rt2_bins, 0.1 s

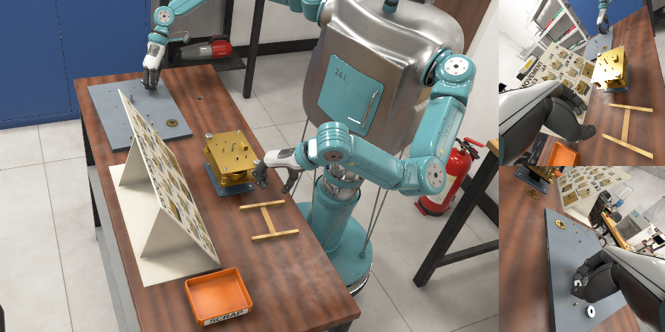R 442 -549 885, 4 2 -100, 87 50 5, 10, tips 15 33 124, 24 57 126, 6 60 125. L 559 123 1031, -1 0 -100, -42 91 0, 33, tips 16 -23 124, 21 -71 126, 4 -71 126. Base. Camera 1267 646 1892, -55 -48 -68, -73 67 12

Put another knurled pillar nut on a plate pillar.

0 128 128 131 128 128 128 255 128 128 128 128 128 128 128 128 128 128 128 128 128 128 128 165 128 128 128 128 128 128 128 128 128 128 128 128
